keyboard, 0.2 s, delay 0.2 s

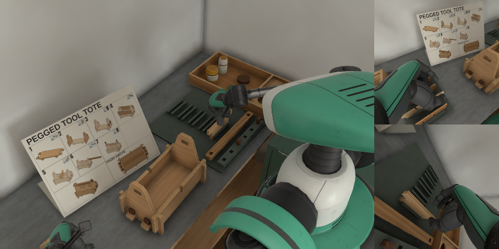R 135 998 1084, 27 91 33, -80 1 61, 28, tips 15 25 125, 22 68 125, 4 68 125, -12 69 122, -28 71 110. L -269 937 517, 38 86 33, 65 0 -76, 20, tips 15 -22 124, 15 -71 125, 6 -44 74, -10 -40 66, -21 -39 60. Base. Camera 1131, 0 70 71, 100 0 0

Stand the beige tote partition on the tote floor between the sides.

R> a1 f9 w2 L> x1
